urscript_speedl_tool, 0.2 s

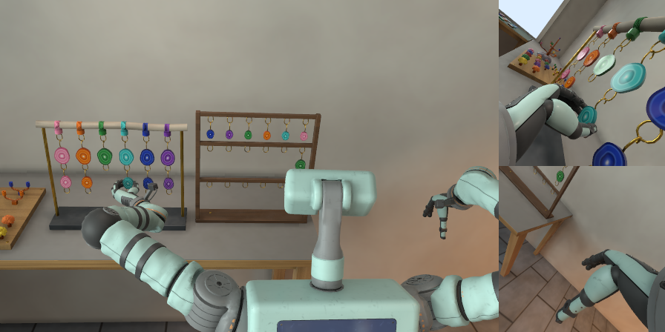R 529 683 1016, 0 100 0, -8 0 100, 81, tips 13 -10 103, 18 89 104, 3 90 105. L -345 759 1279, -7 0 100, 100 0 7, 27, tips 13 -19 105, 18 -60 105, 3 -58 105. Base. Camera 1707, 3 47 88, 100 -6 0

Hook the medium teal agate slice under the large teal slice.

speedl(in_tool([0.000, 0.000, 0.000, 0.00, 0.00, 0.00]), a=5) # right
rq_move(0) # right
set_thumb([0.000, 0.000, 0.000]) # right
set_index([0.000, 0.000, 0.000]) # right
set_middle([0.000, 0.000, 0.000]) # right
speedl(in_tool([0.000, 0.000, 0.000, 0.00, 0.00, 0.00]), a=5) # left
rq_move(172) # left
set_thumb([-0.002, 0.058, 0.011]) # left
set_index([0.001, -0.039, 0.009]) # left
set_middle([-0.001, -0.019, 0.005]) # left
set_base([0.000, 0.000, 0.00])
